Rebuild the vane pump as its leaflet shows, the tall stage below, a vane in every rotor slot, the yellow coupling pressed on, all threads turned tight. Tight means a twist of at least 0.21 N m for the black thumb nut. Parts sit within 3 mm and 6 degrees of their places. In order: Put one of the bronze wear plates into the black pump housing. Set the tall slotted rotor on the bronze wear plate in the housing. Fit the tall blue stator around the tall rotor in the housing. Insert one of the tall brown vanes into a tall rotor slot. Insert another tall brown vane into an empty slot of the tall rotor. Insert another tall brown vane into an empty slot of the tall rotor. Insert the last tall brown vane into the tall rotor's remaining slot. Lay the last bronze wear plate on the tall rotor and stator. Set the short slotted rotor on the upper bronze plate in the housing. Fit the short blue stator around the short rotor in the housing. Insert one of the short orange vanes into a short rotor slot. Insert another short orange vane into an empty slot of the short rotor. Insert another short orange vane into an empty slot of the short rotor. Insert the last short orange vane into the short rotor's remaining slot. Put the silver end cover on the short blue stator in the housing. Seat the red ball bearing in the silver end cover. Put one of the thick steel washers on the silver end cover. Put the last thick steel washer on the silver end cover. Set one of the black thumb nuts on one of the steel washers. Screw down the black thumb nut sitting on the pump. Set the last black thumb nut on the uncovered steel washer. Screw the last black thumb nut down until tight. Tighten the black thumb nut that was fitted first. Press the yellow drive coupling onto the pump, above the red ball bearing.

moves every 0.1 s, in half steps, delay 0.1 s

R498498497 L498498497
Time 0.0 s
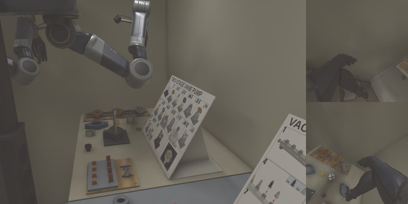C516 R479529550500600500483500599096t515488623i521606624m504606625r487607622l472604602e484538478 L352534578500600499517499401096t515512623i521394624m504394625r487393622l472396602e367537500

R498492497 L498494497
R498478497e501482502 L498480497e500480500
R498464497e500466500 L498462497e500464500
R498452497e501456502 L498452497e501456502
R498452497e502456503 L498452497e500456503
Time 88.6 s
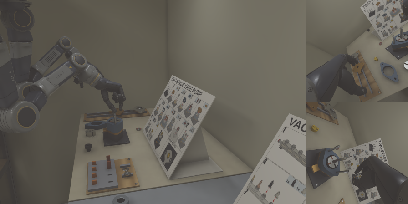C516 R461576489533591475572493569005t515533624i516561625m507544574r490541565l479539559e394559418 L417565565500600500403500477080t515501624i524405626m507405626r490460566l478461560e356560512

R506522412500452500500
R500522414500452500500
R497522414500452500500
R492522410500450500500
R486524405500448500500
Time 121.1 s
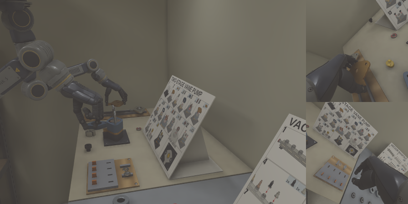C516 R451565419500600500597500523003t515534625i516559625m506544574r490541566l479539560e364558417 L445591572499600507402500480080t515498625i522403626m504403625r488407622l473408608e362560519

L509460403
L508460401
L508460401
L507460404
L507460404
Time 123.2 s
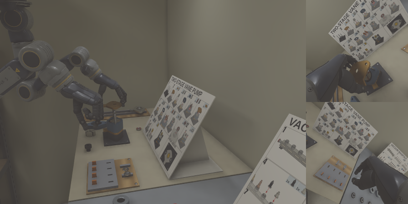C516 R451565419500600500597500523003t515534625i516559625m506544574r490541566l479539560e364558417 L452575507498600507402500480080t516498625i522403626m504403625r488407622l473408608e361560520

L498506504
L498508504
L498506501
L497506500
L497508500
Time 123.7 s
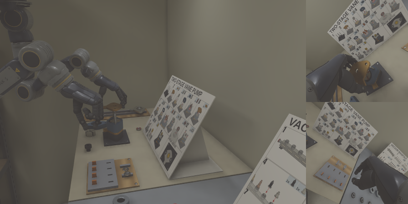C516 R451565419500600500597500523003t515534625i516559625m506544574r490541566l479539560e364558417 L452577507498600507402500480080t516498625i522403626m504403625r488407622l473408608e360560520

L497510500
L498512501
hold
hold
hold
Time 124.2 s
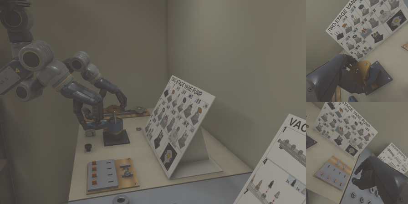C516 R451565419500600500597500523003t515534625i516559625m506544574r490541566l479539560e364558417 L452580507498600507402500480080t516499625i522403626m504403625r488408622l473408608e358560519

L498516501
L500536500t501454493i498529500m502516500
L500542500
L498540501
L498532501
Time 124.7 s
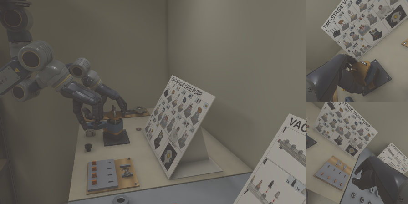C516 R451565419500600500597500523003t515534625i516559625m506544574r490541566l479539560e364558417 L452587507498600507402500480080t516499625i521404626m504403625r488408622l473408608e355560519

L500520500
L499508498
L497502500t500465497i498521501m501512500
Lt500488501i499507501m500504500l500499500
Lt500501500i500499500m500499500r500499500
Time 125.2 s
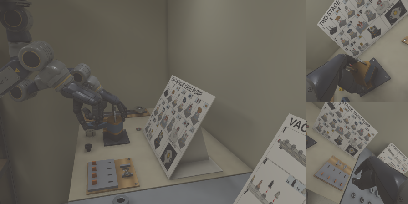C516 R451565419500600500597500523003t515534625i516559625m506544574r490541566l479539560e364558417 L452592507499600507402500480080t516499625i521403626m504403625r488408622l473408608e353560518

Lt500502500i500498500m500498500r500497500l500498499
Lt500502500i500497500m500497500r500496500l500497499
L497498500t500502500m500496500r500496500l500497499
Li500498500l500498499
Lt500503500r500494500l500495498
Lt500503500i500499500r500494500l499494497
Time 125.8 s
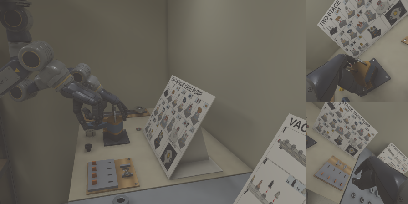C516 R451565419500600500597500523003t515534625i516559625m506544574r490541566l479539560e364558417 L452592507499600507402500480090t516504625i521399625m504398625r488403622l473405607e353560518

Lt500503499
hold
Lt499501500
hold
Lt500501500
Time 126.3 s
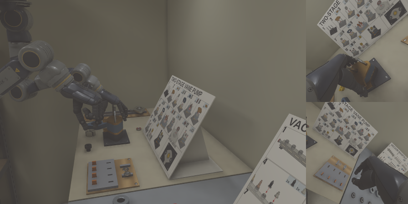C516 R451565419500600500597500523003t515534625i516559625m506544574r490541566l479539560e364558417 L452592507499600507402500480094t515508624i521398626m504398625r488397622l472400604e353560518

Lt500501500
Ri500501500
Rt500495501i500507502m500500504
Rt499482503i499522503m499504522
Rt499466501i501534501m499526543
Rt500462497i505534497m499552544
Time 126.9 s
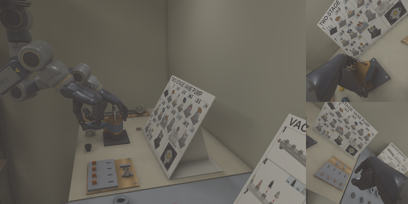C516 R451565419500600500597500523014t515527626i516569628m505543582r490541566l479539560e364558417 L452592507499600507402500480095t515509624i521398626m504398625r488397622l472400604e353560518

Rt501472496i505525496m501552527
Rm501537508
Ri504506498m501518500
Rm501508499
R498498507t500503501i502496501m501498499 L498492501
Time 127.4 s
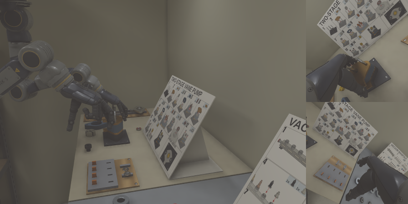C516 R451565419500600500597500523096t515488623i521605624m506603626r490541566l479539560e364558417 L452592507499600507402500480095t515509624i521398626m504398625r488397622l472400604e353560518

R498496547500504500500t500504501 L498456501
R495494589500508500500t500508501i500492501m500495500 L498416501
R494492608500510500500i500493500m500495500 L497400500
R495492609500510500500t500505500i500494500m500491500 L495404506
R494496608500510500500t500504500i501495500m500495500 L477436535498500501500
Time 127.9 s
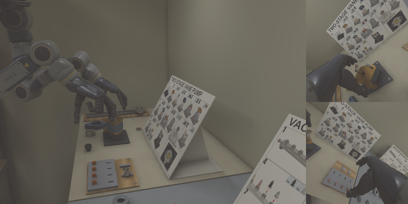C516 R451564435500600500598500518087t515496625i523597625m507600625r490541566l479539560e365558413 L452577507499600507402500480095t515509624i521398626m504398625r488397622l472400604e359560520

R490500608500510500500t500505500i501494500m500495500 L458470567497500500500
R483504606500510500500t500505500i500494500m500495500 L448486583497500500500
R477510605500510500500t500505500i500494500 L446492587497498500500
R473520603502510499500t500505500i500495500m500495500 L447494588497498500500
R471528597502510499500t500505500i500495500m500495500 L448494587497498500500
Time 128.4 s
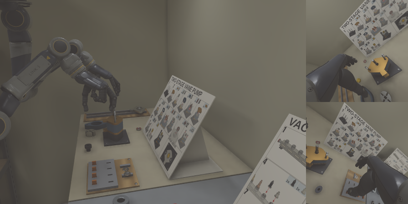C516 R448565465500600499600500508071t515503624i524588625m507590625r490541566l479539560e383560413 L441567525499600504402500480095t515509624i521398626m504398625r488397622l472400604e352560517

R466534594501510502500t500504500i500497500m500495500 L447494586
R462538592501510502500t500501500i500499500m500499500 L447494586499498498500
R458542587500510500500t500504500i500497500m500498500l500500499 L447496586497498500500
R453546584500508500500t499503500i500500501l501500500 L446494587
R452548582503508500500t500503500i500498500m500498500 L446494587498500501500
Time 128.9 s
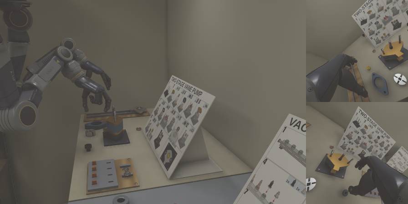C516 R438575492500600499600500498062t516508624i524583625m507586625r490541566l478539560e397558423 L427566549500600501402500478095t515509624i521398626m504398625r488397622l472400604e349559510

R452550579503508500500t500501500i500501500 L451494580497498500500
R454554578501508502500 L471496547
R456560571501508502500 L490498513
R468576550
R481584525503502500500
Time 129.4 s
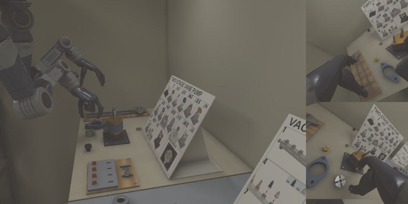C516 R426591514500600499600500490058t515510624i524583625m506584625r490541566l479539560e402553440 L417565566500600499403500477095t515509624i521398626m504398625r488397622l472400604e357560513

R493554508
R499518498
R499502496500500500500
hold
R499498498
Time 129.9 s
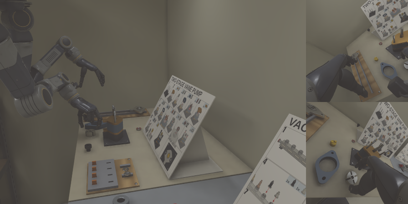C516 R423603518500600500599500489058t515510624i524583625m506584625r490541566l479539560e401553442 L417565565500600499403500477095t515509624i521398626m504398625r488397622l472400604e356560513

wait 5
L499498496
hold
hold
hold
R499516498
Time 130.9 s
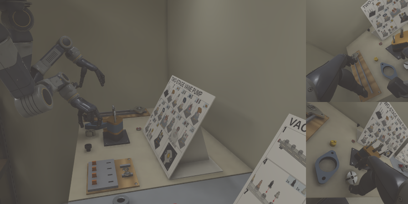C516 R423603518500600500599500489058t515510624i524583625m506584625r490541566l479539560e401553442 L417565565500600499403500477095t515509624i521398626m504398625r488397622l472400604e356560513

R499532498
R498532497
R498524497
R498514497
hold
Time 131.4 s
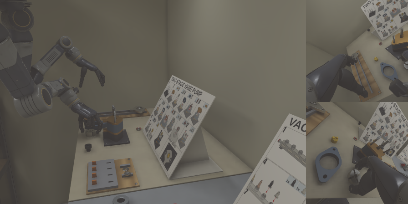C516 R423609518500600499599500489058t515510624i524583625m506584625r490541566l479539560e400553442 L417565565500600499403500477095t515509624i521398626m504398625r488397622l472400604e356560513

hold
R500498497t500504500i500496500m500496500
Rt500512500i500488500m500488500
Ri500488500m500488500
Rt500511500i500493500m500489500
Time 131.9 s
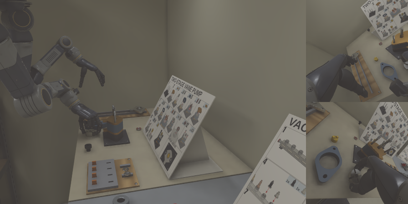C516 R423610518500600500599500489044t515517625i524576626m506576625r490541566l479539560e400553442 L417565565500600499403500477095t515509624i521398626m504398625r488397622l472400604e356560513

Rt500503499m500498499
Rt501515496i499493498m500494497r500500498l500500498
Rt502527493i498487497m499489496r500500497
Rt502530492i498486497m499487496l500500497
Rt503530491i498484496m499485495r500500497
R499498498r500500497l501501497
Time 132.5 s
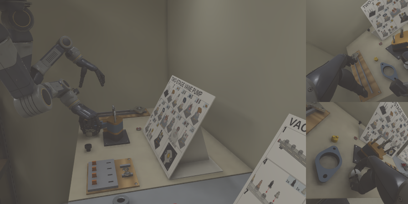C516 R423610518500600500599500489039t515520624i524573625m506574625r490541563l479539557e400553442 L417565565500600499403500477095t515509624i521398626m504398625r488397622l472400604e356560513

hold
Rr500500497l500501498
Rl500500498
hold
Rt502529491r500501497l500501498
hold
R499496498
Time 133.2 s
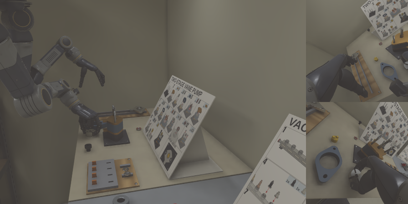C516 R423610518500600500599500489038t515520624i524573625m505574625r490541558l479540553e400553442 L417565565500600499403500477095t515509624i521398626m504398625r488397622l472400604e356560513

hold
Rr499501499l500501499
hold
hold
R498476497
R498450497
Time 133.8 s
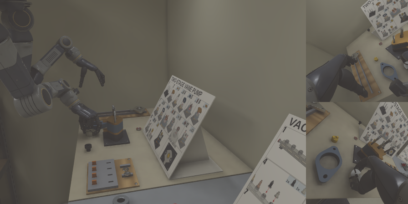C516 R423609518500600499599500489038t515520624i524573625m505574625r490542556l478542551e400553442 L417565565500600499403500477095t515509624i521398626m504398625r488397622l472400604e356560513

R499424498e514496502
R500406497500498500500e518494504
R510408493500486500500
R517422489500474500500
R522444486500468500500
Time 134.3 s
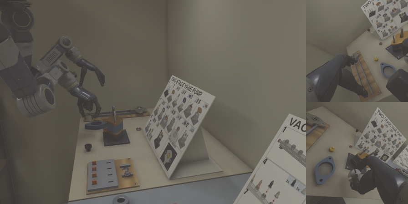C516 R425586517500600500600500500038t515520624i524573625m505574625r490542556l478542551e404553440 L417565565500600499403500477095t515509624i521398626m504398625r488397622l472400604e356560513

R525460483500464500500
R533468480500454500500
R543468480500444500500
R554464479502440499500
R561464478502436499500
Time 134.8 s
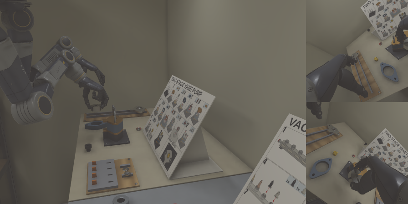C516 R435577513499600500592501540038t515520624i524573625m505574625r490542556l478542551e405555431 L417565565500600499403500477095t515509624i521398626m504398625r488397622l472400604e357560513

R568464481499436498500
R572466483499438498500
R562486485502448499500
R544506489502464499500
R521506494500480500500
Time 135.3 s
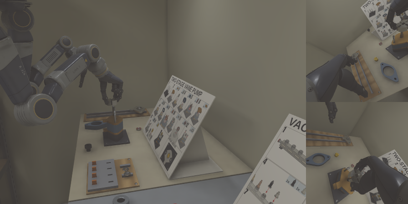C516 R453571508500600500558500582038t515520624i524573625m505574625r490542556l478542551e410554423 L418565565500600499403500477095t515509624i521398626m504398625r488397622l472400604e357560513

R505500496
R498498497
hold
hold
Rt501529492i498483496r500501500 L499500498
hold
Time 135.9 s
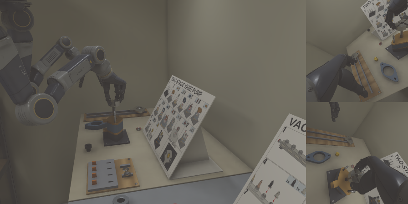C516 R455572508500600500553500585038t515520624i524573625m505574625r490542556l478542551e411554423 L417565565500600499403500477095t515509624i521398626m504398625r488397622l472400604e356560513

hold
hold
R496502498
R496506498500498500500
R499508498
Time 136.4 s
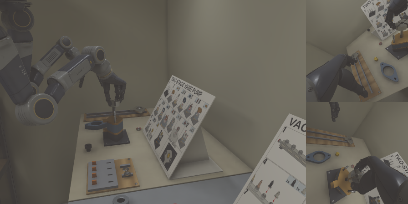C516 R455572508500600500553500585038t513520624i523573625m505574625r490543556l478542551e411554422 L417565565500600499403500477095t515509624i521398626m504398625r488397622l472400604e356560513

R499508498
R499508498
R498508497
R498508497t504530491
R499510498
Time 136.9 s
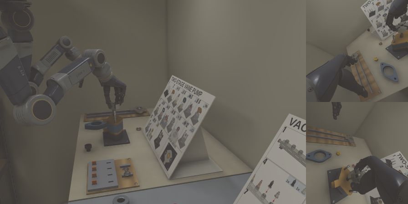C516 R454575508500600500552500585038t513520624i523573625m505574625r490543556l478542551e410555422 L417565565500600499403500477095t515509624i521398626m504398625r488397622l472400604e356560513

R500510497
R498508497
R498508497
R499508498
R499508498
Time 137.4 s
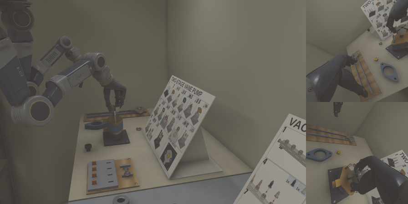C516 R454578508500600500552500585038t514520624i523573625m505573625r490543556l478542551e409555421 L417565565500600499403500477095t515509624i521398626m504398625r488397622l472400604e356560513

R499508498
R498508497
R498508497
R499508498
R499508498
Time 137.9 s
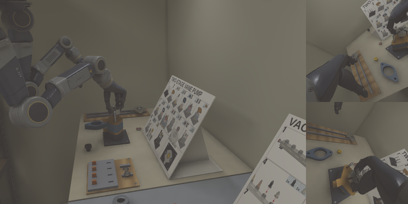C516 R454581508500600500552500585038t515520624i523573625m505573625r490543556l478542551e407556421 L417565565500600499403500477095t515509624i521398626m504398625r488397622l472400604e356560513

R499508498
R499508498
R498508497
R498508497
R499508498
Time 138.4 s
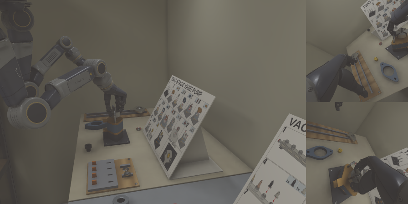C516 R455584508500600500552500585038t515520624i523573625m505573625r490543556l478542551e406556420 L417565565500600499403500477095t515509624i521398626m504398625r488397622l472400604e356560513

R499508498
R498508497
R498506497
R499504498
Rt502523494i499488497m501489497
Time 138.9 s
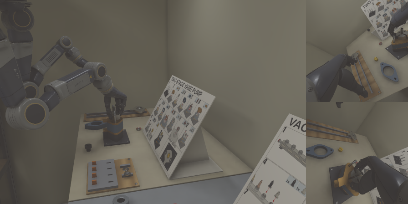C516 R454587508500600500552500585038t515520624i523573625m505573625r490543556l478542551e405556420 L417565565500600499403500477095t515509624i521398626m504398625r488397622l472400604e356560513

Rt501508499i500496499m500496499
Rt500499500i500501500m500501500
Rt500498500i500502500m499502500
Rt500497500i499503500m500503500
Rt500497500i500504500m500504500
Rt500494500i500506500m500506500r500498503l500498503
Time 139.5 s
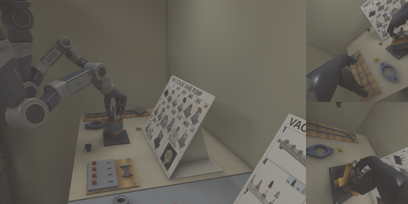C516 R455587508500600500552500585045t515516624i523576625m506577625r490543556l478542551e406556420 L417565565500600499403500477095t515509624i521398626m504398625r488397622l472400604e356560513

Rt500496500i500504500m500503500r500498506l500499503
Rt500498500r500499504l501498506
Rm501500500r500500502l500499503
Rr500500502l500500503
Rl500500502
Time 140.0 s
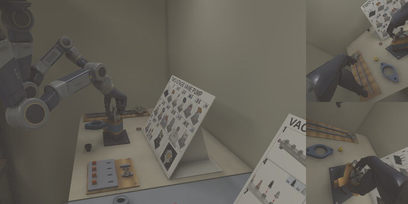C516 R455587508500600500552500585054t514512624i523580625m506581625r490541562l478540557e406556420 L417565565500600499403500477095t515509624i521398626m504398625r488397622l472400604e356560513

Rr500500502
Rt501501500r500500502
Rr500500502l501500501
Rr500500502
Li500499500r500501500
Rr500499501l500499501 Lt500502500i501498500m501499500r500520499l501507503
Rr500499501 Lt500503499i502497499m501497500r501550484l503533503
Lt500503499i502497499m502496500r502557459l507558483
Lr502538447l506551457
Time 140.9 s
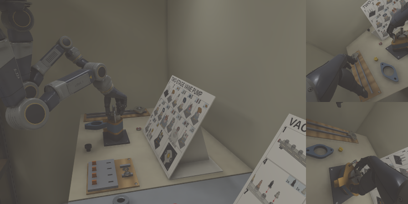C516 R455587508500600500552500585053t515513624i523580625m506581625r490540566l478539559e406556420 L417565565500600499403500477096t515510624i522397625m505397625r488422619l474412609e356560513

Ll503523455
Lt500501500l500502473
Lr500499497l500499493
Lr500500499l501500498
R499492498 L499500496500504500500t500499501i500501501m500501500l500500498
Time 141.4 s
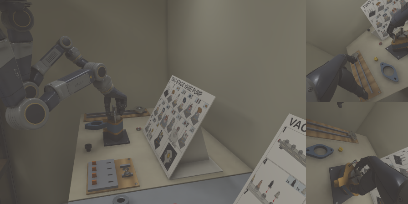C516 R455587508500600500552500585053t515513624i523580625m506581625r490540566l478539560e406556420 L417565565500600499403500477096t515512623i523395624m506394625r490460567l478461562e356560513

R499454498e521492501 L502510489502528499500l500500498
R498414494 L504522479502552499500m500500499l500500498
R497412477500506500500 L506526475500560500500t500499500m500502500
R496432452500512500500 L506526475500560500500t500498501i501500500m500503500
R495460424500518500500 L505526474500560500500
